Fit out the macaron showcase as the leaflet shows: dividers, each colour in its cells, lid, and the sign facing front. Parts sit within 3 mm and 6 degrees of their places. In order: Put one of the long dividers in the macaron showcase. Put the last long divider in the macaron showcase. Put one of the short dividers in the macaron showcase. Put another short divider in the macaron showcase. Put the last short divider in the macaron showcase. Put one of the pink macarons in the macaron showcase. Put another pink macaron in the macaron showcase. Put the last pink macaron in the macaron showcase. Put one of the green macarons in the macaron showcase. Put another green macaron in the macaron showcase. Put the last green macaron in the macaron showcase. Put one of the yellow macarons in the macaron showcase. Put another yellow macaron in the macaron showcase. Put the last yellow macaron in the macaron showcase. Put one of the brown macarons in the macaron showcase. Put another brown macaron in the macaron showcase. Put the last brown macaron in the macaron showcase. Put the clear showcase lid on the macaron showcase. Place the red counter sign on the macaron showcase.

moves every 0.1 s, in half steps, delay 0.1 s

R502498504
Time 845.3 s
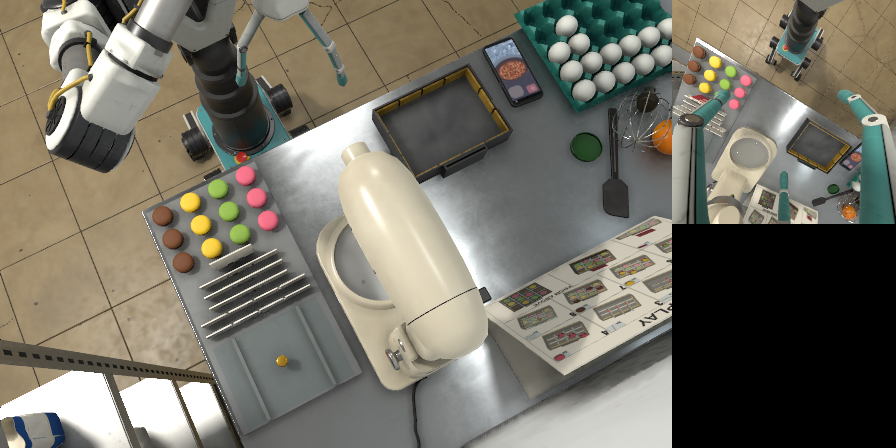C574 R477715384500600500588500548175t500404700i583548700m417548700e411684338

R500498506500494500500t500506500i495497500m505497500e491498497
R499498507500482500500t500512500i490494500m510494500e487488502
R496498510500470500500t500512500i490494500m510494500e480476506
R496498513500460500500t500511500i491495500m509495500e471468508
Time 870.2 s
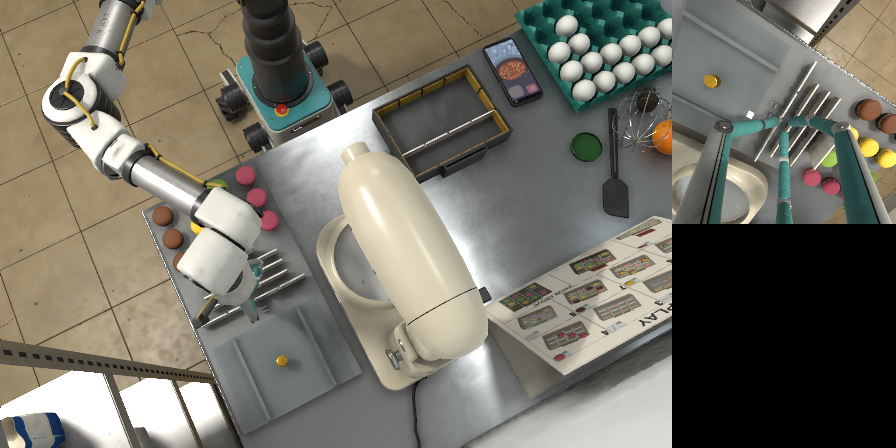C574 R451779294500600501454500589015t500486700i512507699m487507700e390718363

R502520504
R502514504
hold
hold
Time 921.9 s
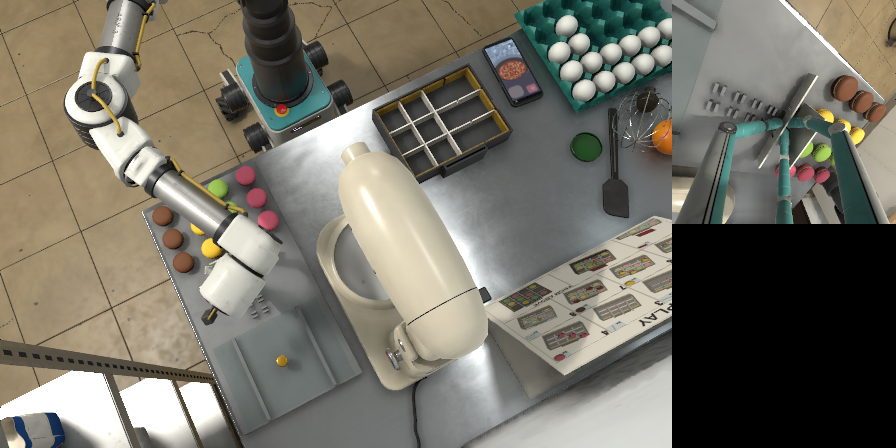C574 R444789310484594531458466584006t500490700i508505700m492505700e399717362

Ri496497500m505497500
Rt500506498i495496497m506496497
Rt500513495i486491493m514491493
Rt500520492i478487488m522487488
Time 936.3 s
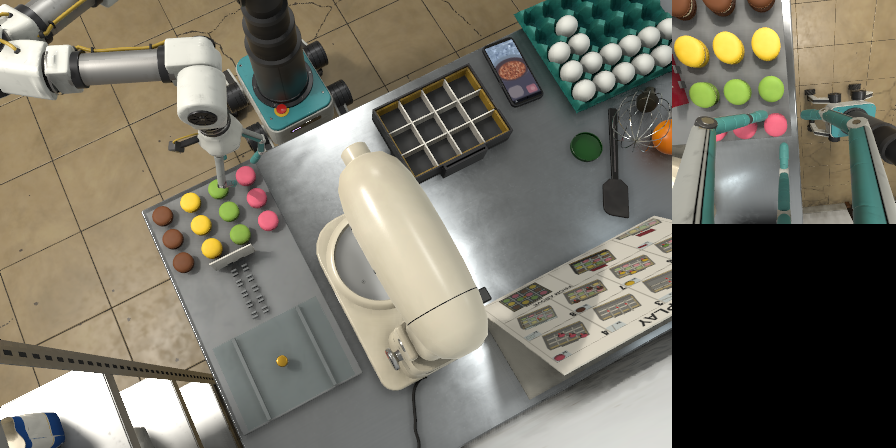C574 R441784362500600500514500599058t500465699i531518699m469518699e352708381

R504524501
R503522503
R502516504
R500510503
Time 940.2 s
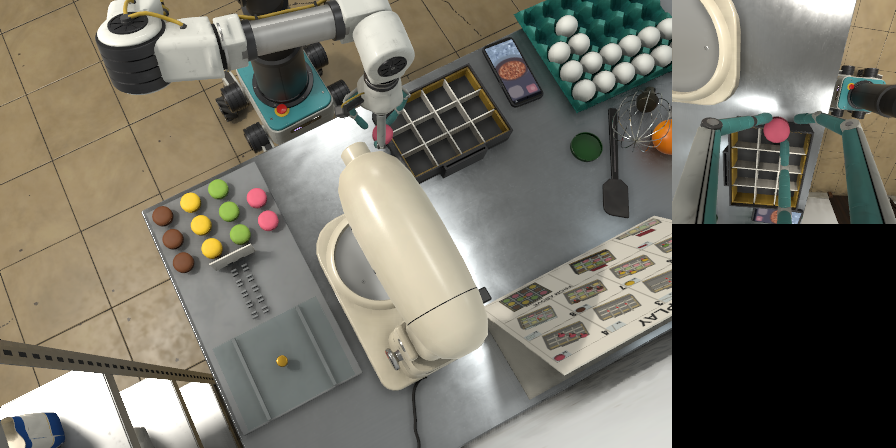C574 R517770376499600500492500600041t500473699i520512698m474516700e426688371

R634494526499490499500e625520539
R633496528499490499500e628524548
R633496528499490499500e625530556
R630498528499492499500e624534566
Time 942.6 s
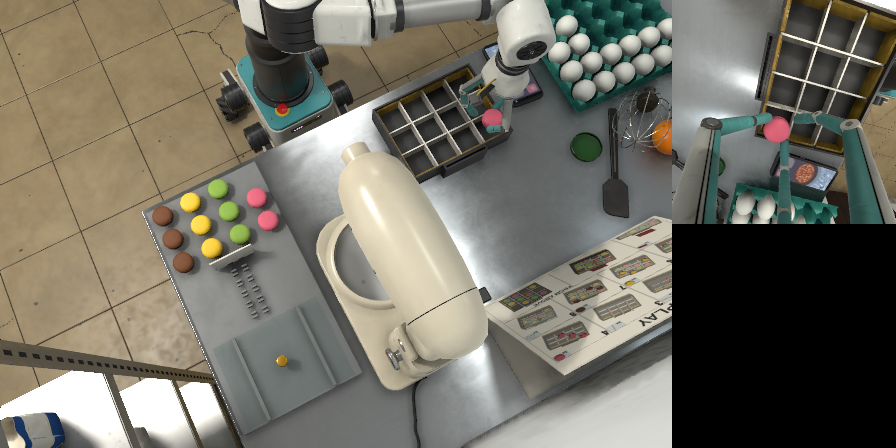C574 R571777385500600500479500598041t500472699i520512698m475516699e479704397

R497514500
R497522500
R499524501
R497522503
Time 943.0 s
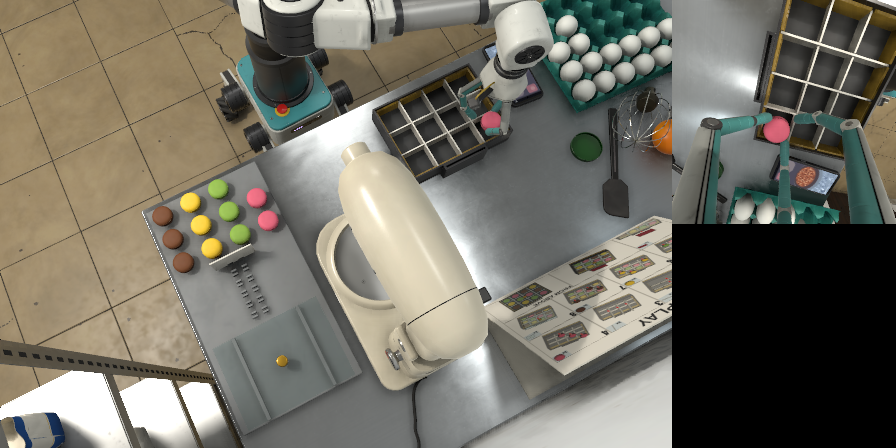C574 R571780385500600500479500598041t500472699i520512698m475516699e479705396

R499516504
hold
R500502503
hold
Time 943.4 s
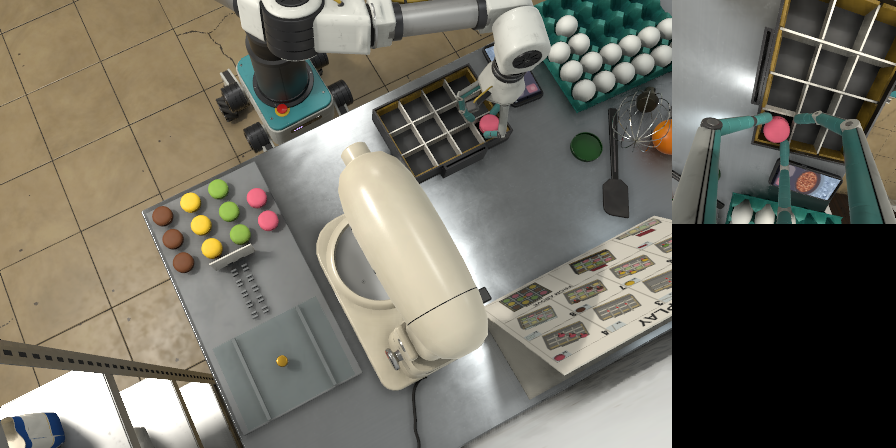C574 R571783385500600500479500598041t500472699i520512698m475516699e479706395

hold
hold
R500498503
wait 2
Rt500502500m502497500
Rt500499500m500500501
Ri501501500m499500500
Rt500498500i502501500m499501499
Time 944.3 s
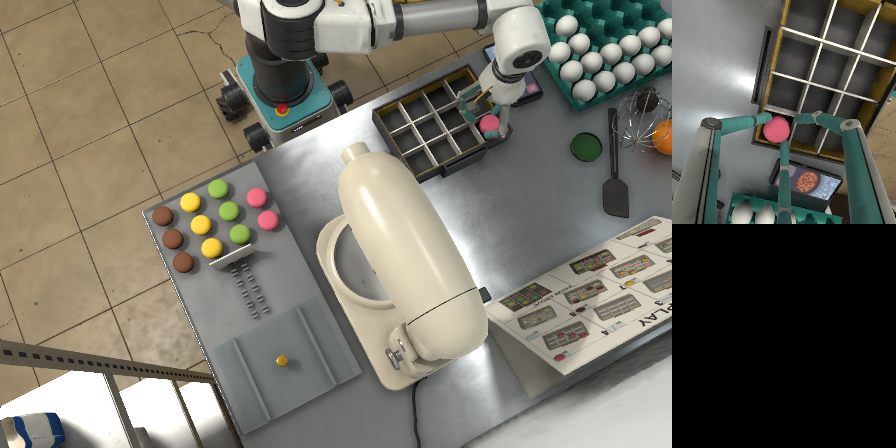C574 R571783385500600500479500598042t500472699i520512698m474516700e479707395

Rt500498500i503502500m498501499
Rt500497500i503502500m498501500
Rt500496500i506503501m497501500
Ri506503501
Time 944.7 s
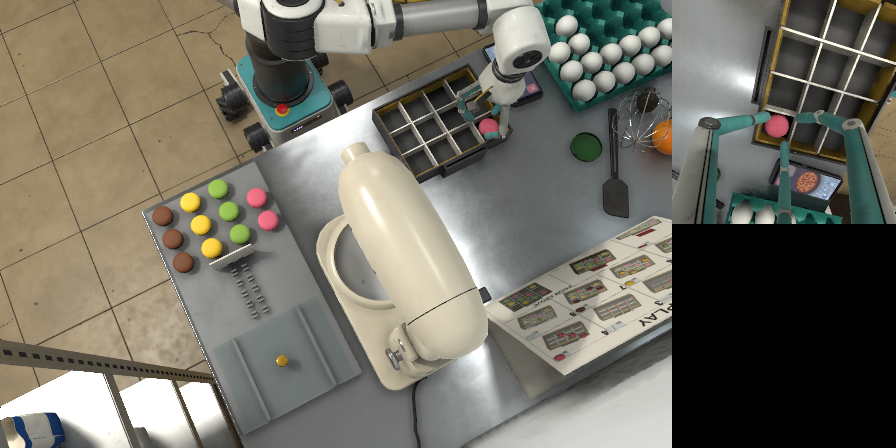C574 R571783385500600500479500598048t500469699i523514698m472517699e479707395

Rt500498500m499500500
hold
Rt500499500i501501500
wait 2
R500490503i501500500
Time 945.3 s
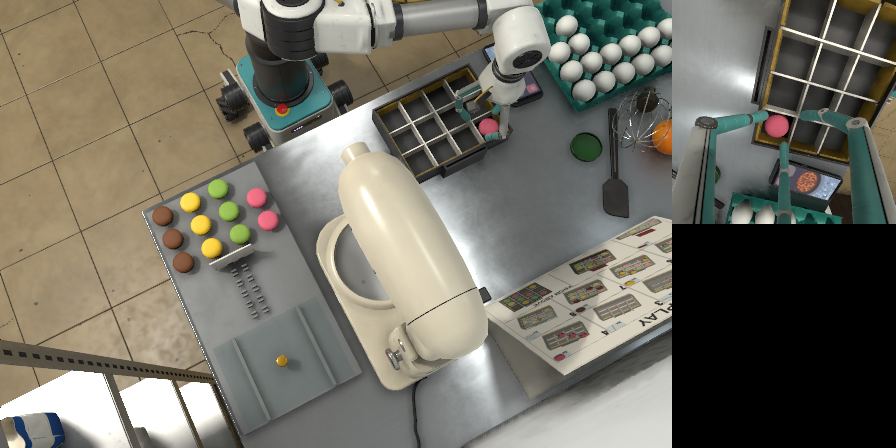C574 R571783385500600500479500598056t500466699i529517699m470518699e479707395

R500480503
R497464503
R489454500500502500500
R466448493500506500500
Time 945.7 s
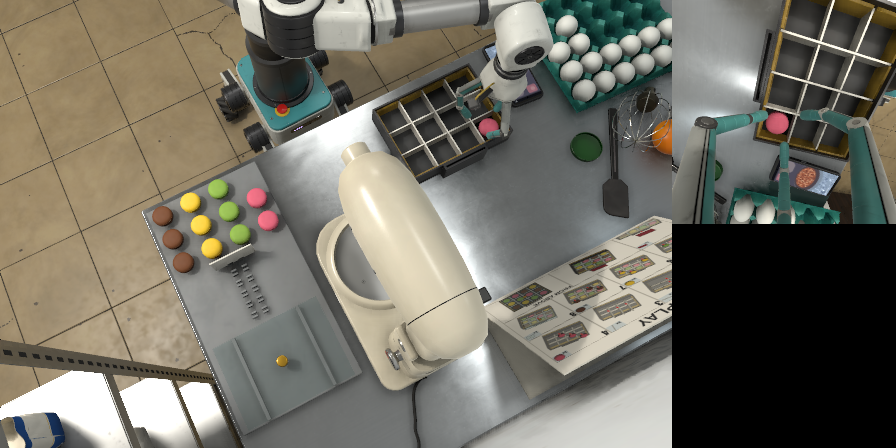C574 R571779385500600500479500598057t500465699i530517699m470518699e479706396

R440450485500508500500e442456460
R411464478500512500500e413450441
R390478472500516500500e397454432
R379490469500520500500e384462431
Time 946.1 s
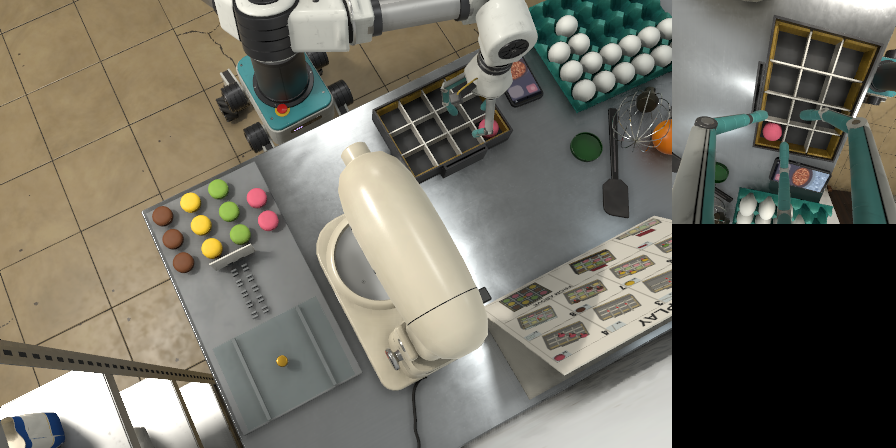C574 R560772382500600499485501599057t500465699i530517699m470518699e470698389

R374494468501522501500e383470438
R373496469501524501500e385478445
R374498468501524501500e384484452
R374500468501524501500e381484461
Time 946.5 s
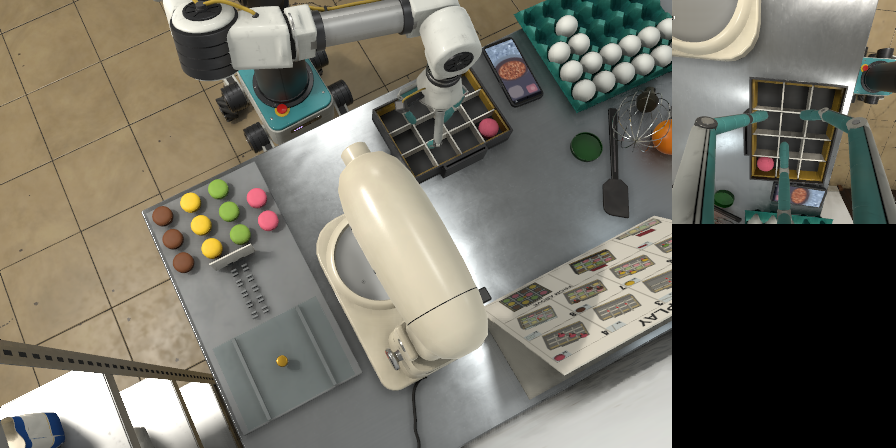C574 R538771376500600499498501600057t500465699i530517699m470518699e448691378

R376498469501526501500e384486469
R377496471501526501500e383488476
R377498471501528501500e380492482
R377498468501528501500
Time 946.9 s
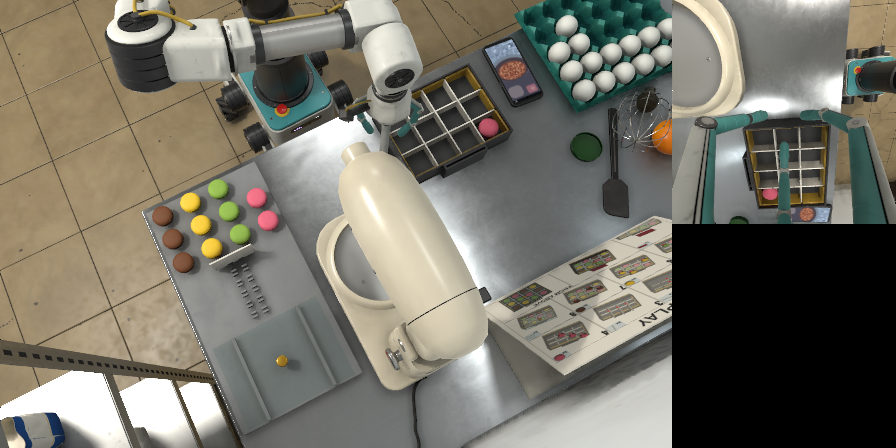C574 R515771370501600500514500599057t500465699i530517699m470518699e426688371

R377498468500526503500
R377498468500526503500e381504499
R379498469499526501500e381508505
R376498469499526501500e382512510
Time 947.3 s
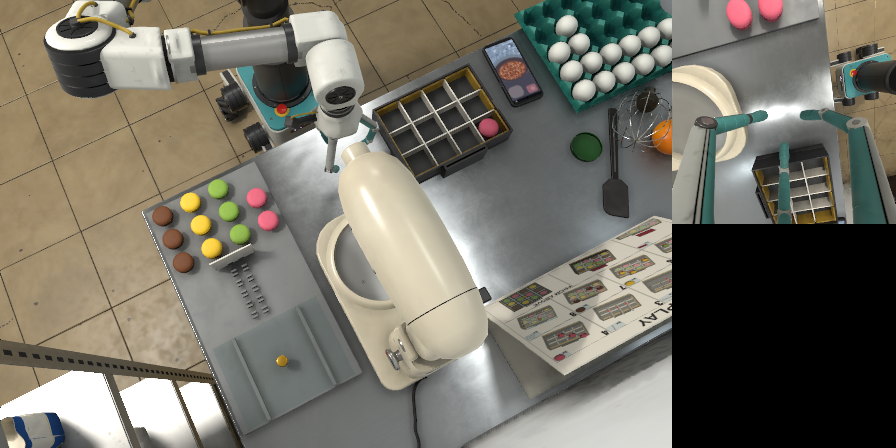C574 R493771363500600500530500595057t500465699i530517699m470518699e405688370

R376498469501524501500e383518514
R376498469501522501500
R379498469501522501500
R383502470499520501500
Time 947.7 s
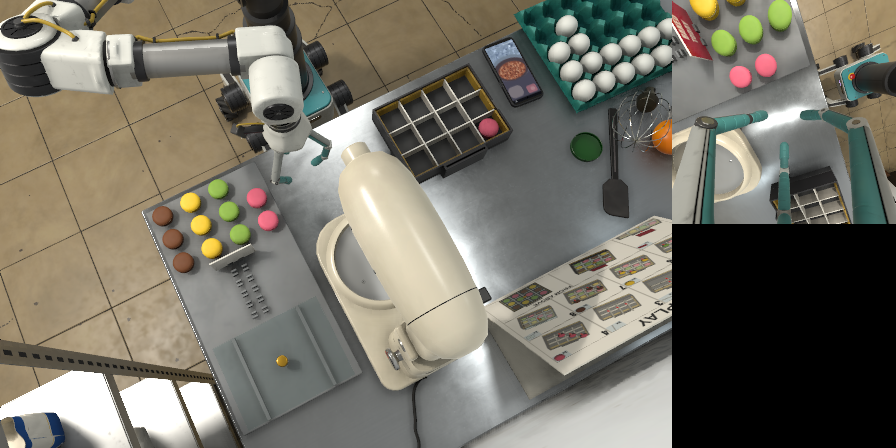C574 R471771357501600500544499590057t500465699i530517699m470518699e383690372

R394510473499518501500e406532528
R414522481500514503500
R439532487500510503500
R466540493
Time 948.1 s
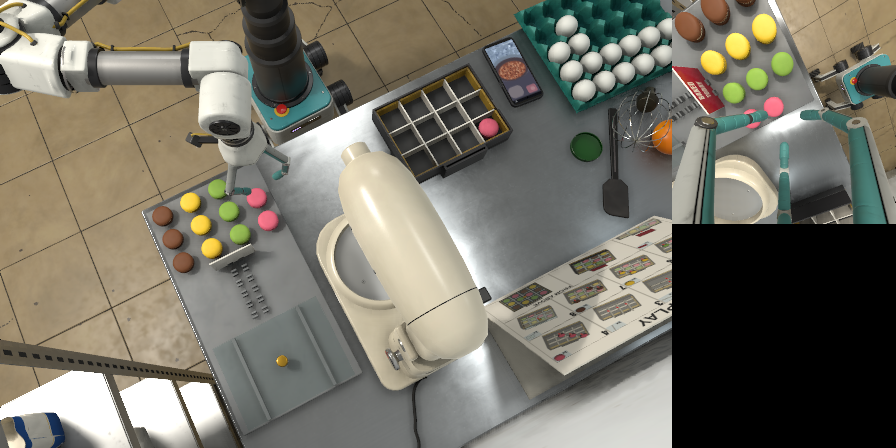C574 R453773352501600500553500585057t500465699i530517699m470518699e366696377

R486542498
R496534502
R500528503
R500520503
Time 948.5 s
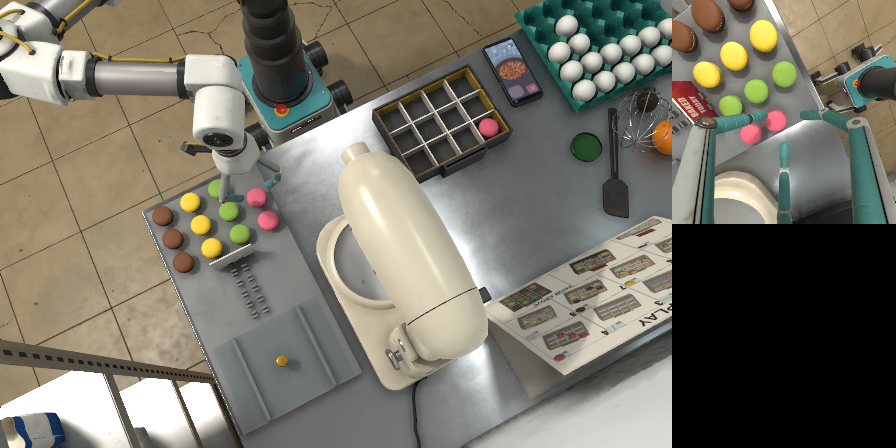C574 R450781351500600500554500584057t500465699i530517699m470518699e362700377

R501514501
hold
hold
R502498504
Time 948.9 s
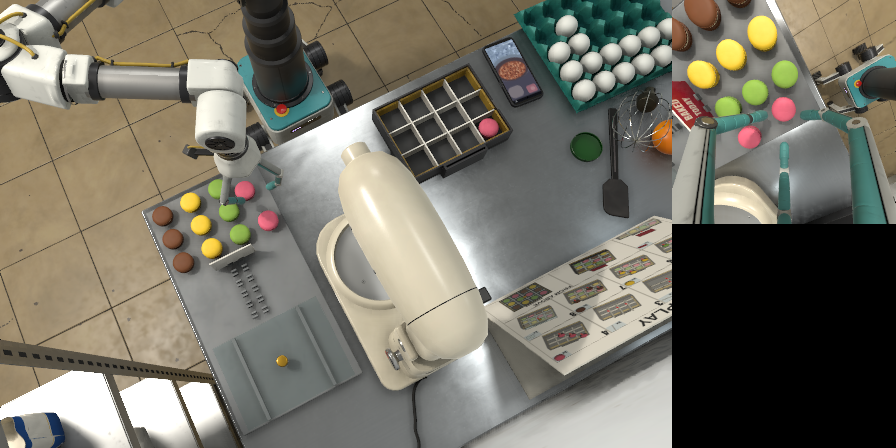C574 R450783351500600500554500584057t500465699i530517699m470518699e362701377

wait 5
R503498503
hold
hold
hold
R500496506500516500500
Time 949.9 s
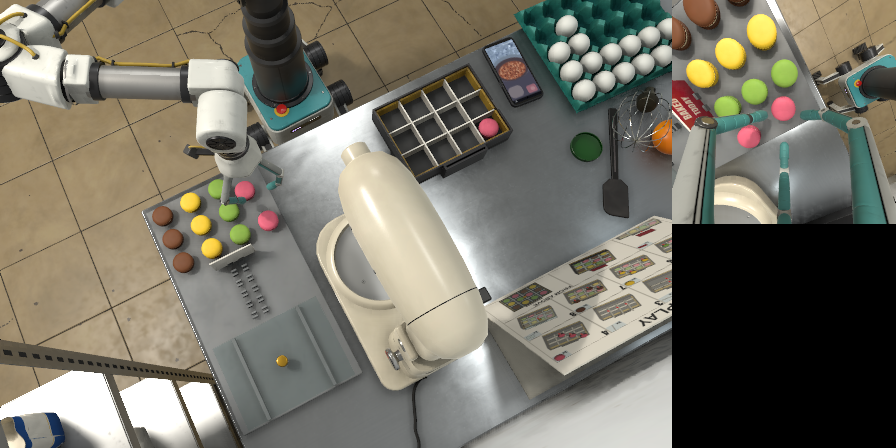C574 R450783351500600500554500584057t500465699i530517699m470518699e363701377

R499494507500530500500
R497492509500540500500e492496506
R496492507500544500500e492496506
R496494507500544500500e492496506
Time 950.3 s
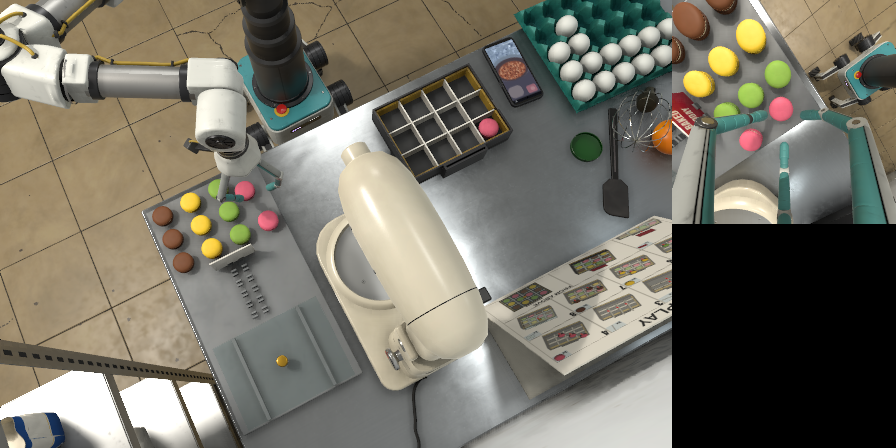C574 R450783352500600500566500575057t500465699i530517699m470518699e362701377

R497494506500544500500e493498505
R499494507500544500500
R499494507499544501500
R499496507499544501500
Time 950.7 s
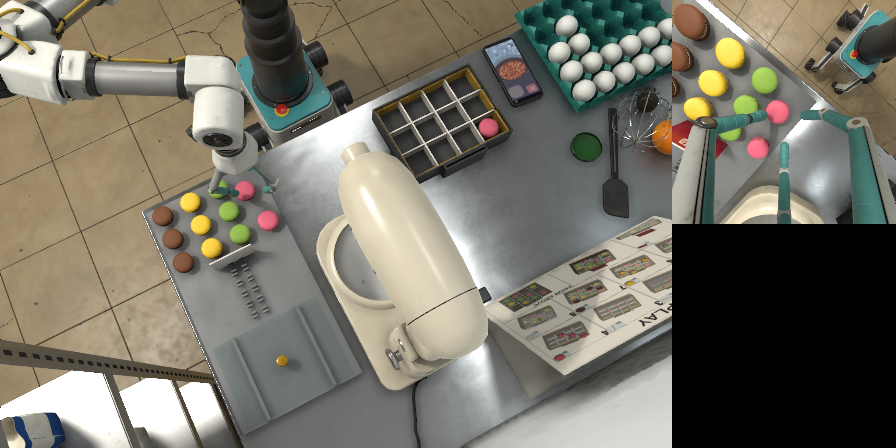C574 R449782353500600500584500555057t500465699i530517699m470518699e362700378

R497496506500544500500
R497496506500544500500
R496496507500544500500e492498506
R497496509500544500500e495494506
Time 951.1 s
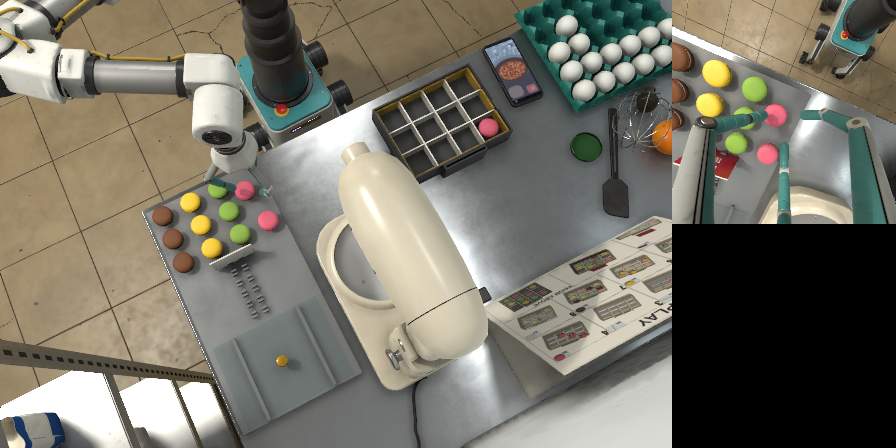C574 R449782353500600500595500530057t500465699i530517699m470518699e361700378

R499498507500544500500
R499500507500544500500
R499504504500544500500
R499504504500544500500
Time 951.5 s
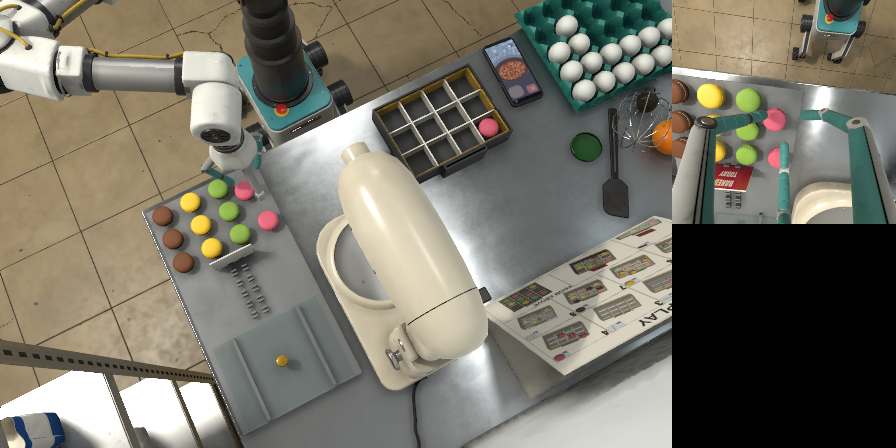C574 R448782354500600500600500503057t500465699i530517699m470518699e361699379

R500504503500540500500
R502502504500528500500
hold
hold
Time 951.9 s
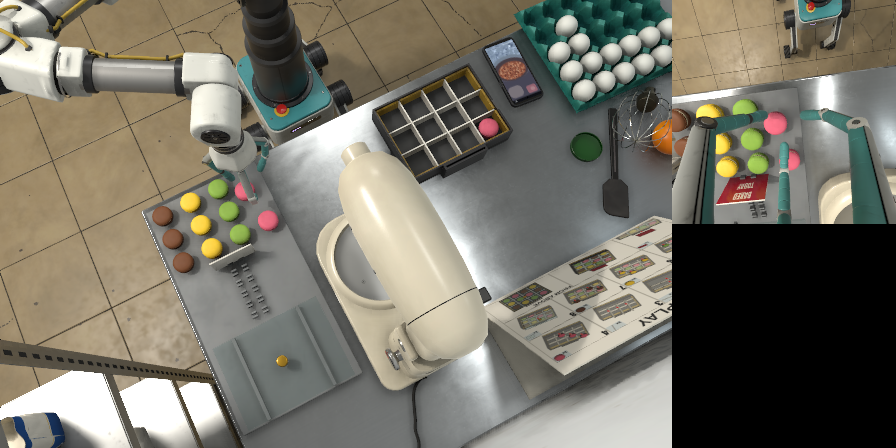C574 R448783354500600500598500479057t500465699i530517699m470518699e360699379

hold
hold
R499510501
R499520501
R499526501e496510499
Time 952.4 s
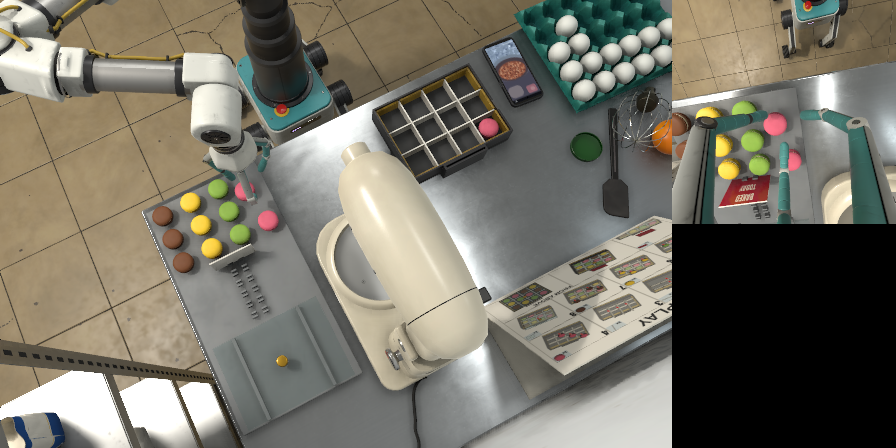C574 R448784354500600500597500478057t500465699i530517699m470518699e360699379

R500522503e497504500
R500516503e497504500
R500510503
hold
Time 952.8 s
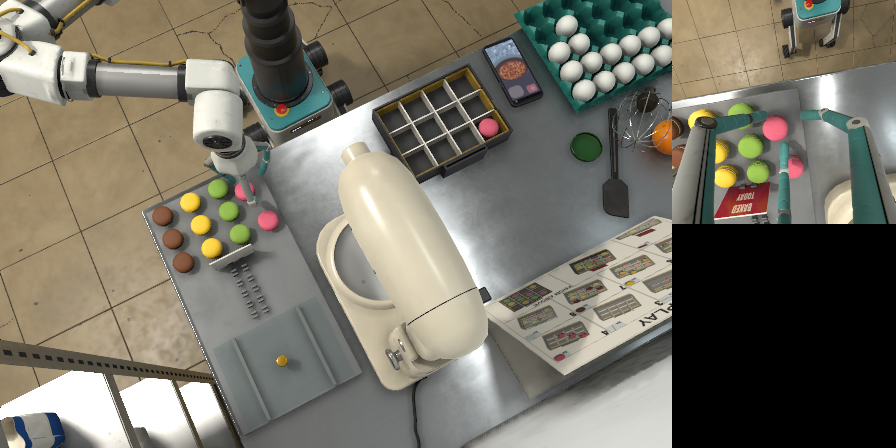C574 R448788354500600501597500478057t500465699i530517699m470518699e361700378

hold
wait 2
Rt500505500i496498500m504497500
hold
Rt500505500
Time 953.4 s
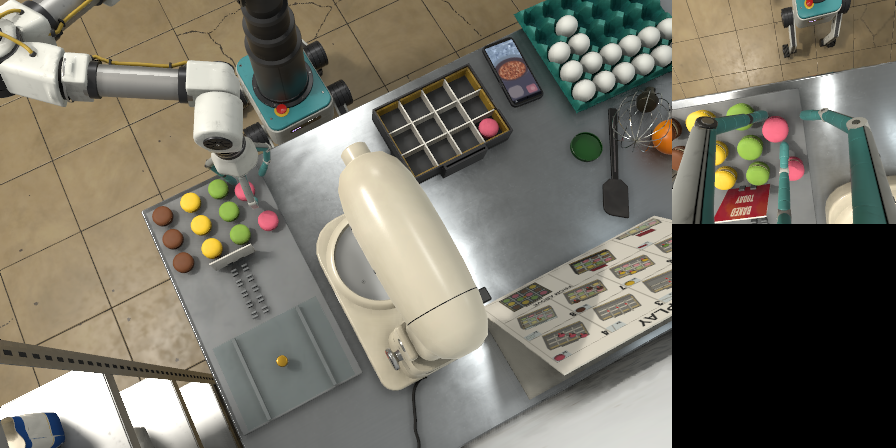C574 R448789354500600501598500478054t500466699i529517699m471517699e361700378

Rt500503500i496498500m503498500
Rt500504499i496498499m505497499
hold
Rt500504499i497498499m505496499
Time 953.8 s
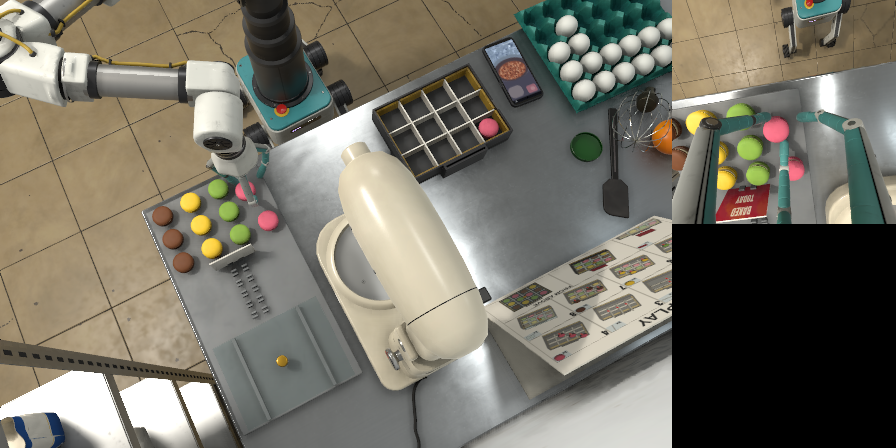C574 R448789354500600501598500478045t500471699i524514699m475516699e361700378

Rm505495499
hold
Rm503495499
hold
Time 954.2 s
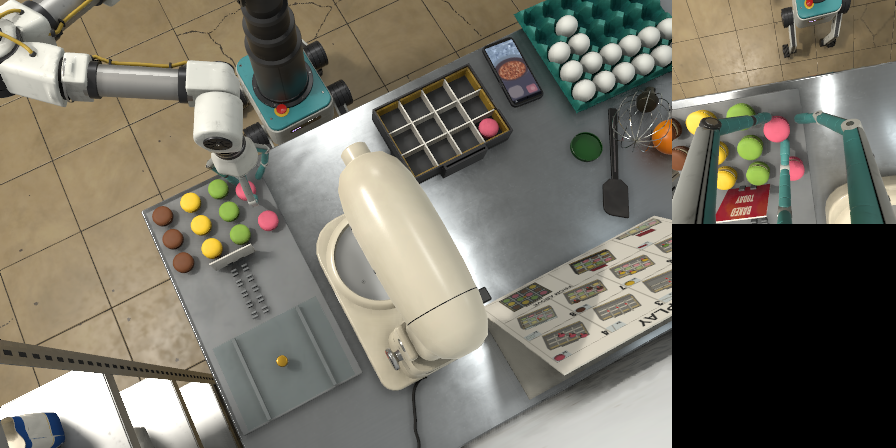C574 R448789354500600501597500478042t500471699i521512698m476516699e361700378

hold
R502492504
R502482504
R503468503
R503452503m503494499
R512434505499494501500
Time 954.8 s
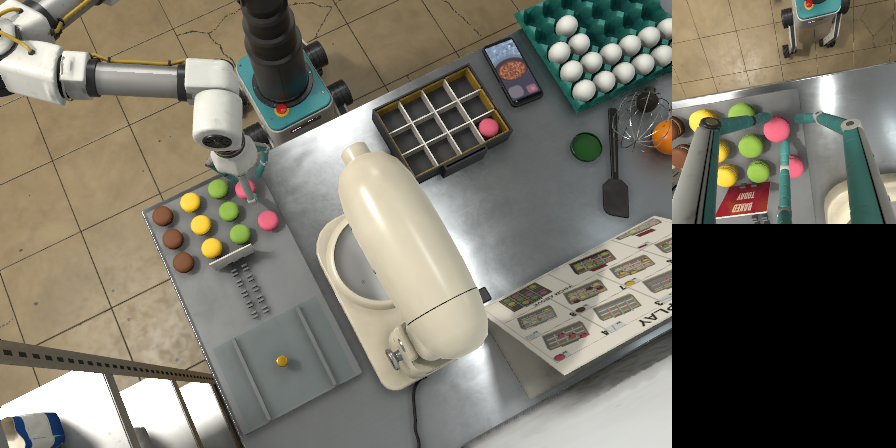C574 R448787354500600500597500478042t500471699i521512698m476516699e360700378

R525422512499486501500
R556426525500478500500e544456494
R586440534500472500500e569450485
R611462543500466500500e590454477
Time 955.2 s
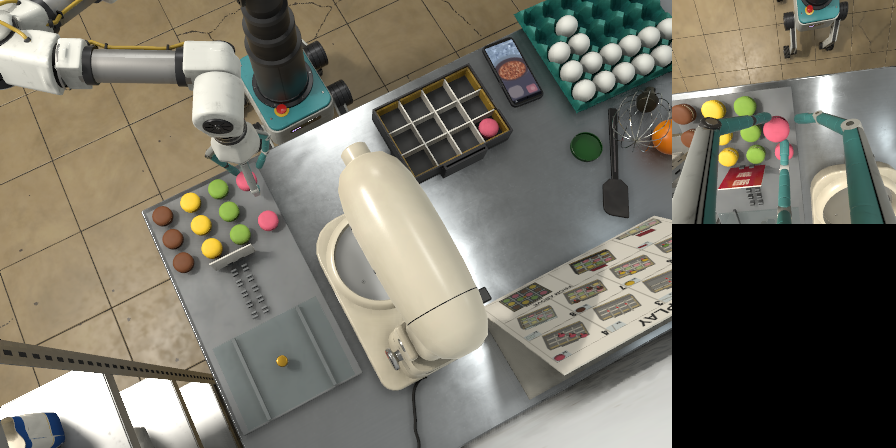C574 R452775356500600500599500484042t500471699i521512698m475515699e364695379

R622480548500462500500e604464473
R624492549500460500500e609474473
R624494549500458500500e611480477
R624496549501456499500e613486482
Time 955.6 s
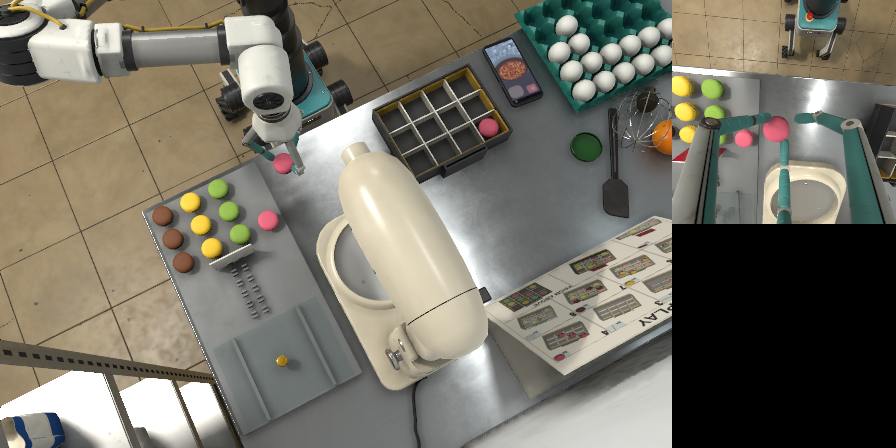C574 R472770363499600500600501506042t500471699i521512698m475515699e382686374

R624496549501454499500e613490487
R624496549501454499500
R621496549499454499500
R622496548499454499500e612506500
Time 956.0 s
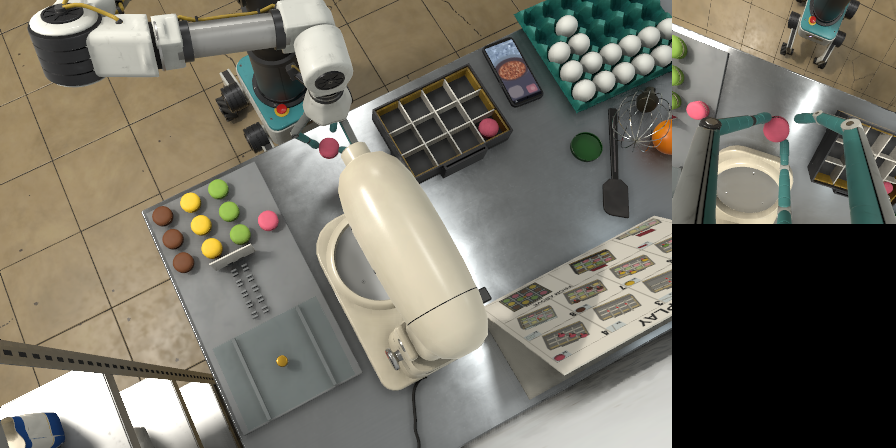C574 R494770371499600500594501533042t500471699i521512698m475515699e404684372

R622496548500454497500e615510506
R624494549501456499500e619512512
R624496549501458499500e620516518
R624494549499460499500e617520524
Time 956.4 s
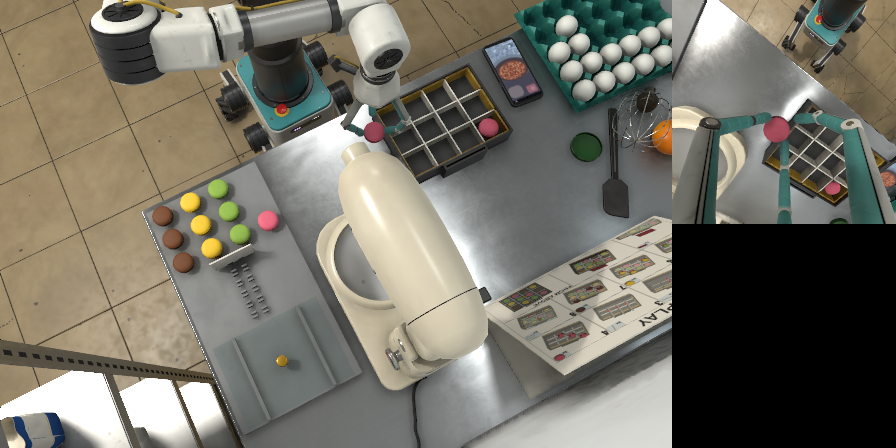C574 R515770379499600500581501558042t500471699i521512698m475515699e425685373

R624496549499462499500e616522531
R619496548499464499500e610524537
R611500545500468497500e603526539
R596502540500476497500e589528536
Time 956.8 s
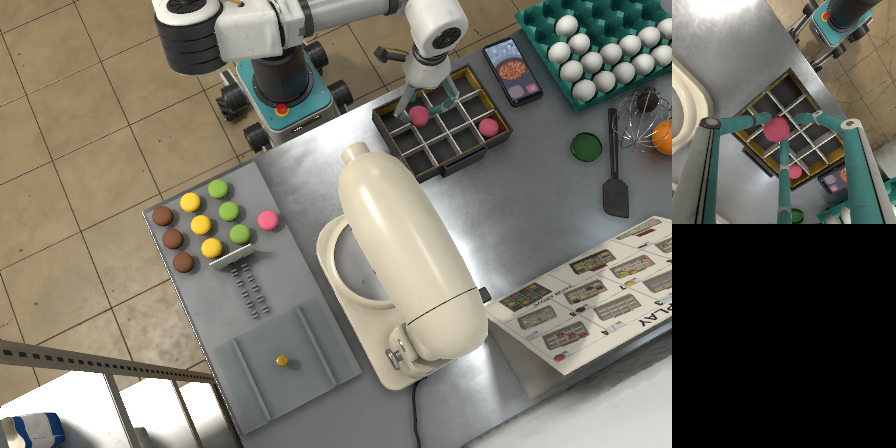C574 R537769387499600500565501576042t500471699i521512698m475515699e447688379

R578508531499482499500e571526533
R553516522499490499500e552522523
R533524514
R516528509
